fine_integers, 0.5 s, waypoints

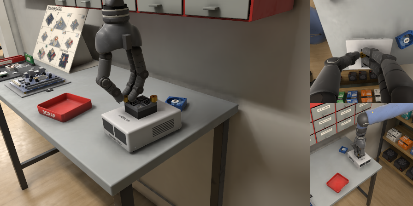R 633 -526 876, 1 0 -100, 83 -55 0, 5, tips 0 -15 177, 15 12 179, -15 12 179. Base. Camera 96 -845 1140, 83 36 -43, 38 -92 -5
63299,-52554,87629,27668,14870,137,462,0,-1500,17697,1517,1182,17900,-1517,1242,17897,0,0,0

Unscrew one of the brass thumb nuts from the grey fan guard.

63247,-52684,87558,25548,18326,136,0,0,-776,17411,1517,230,17523,-1517,292,17516,9,24,-1
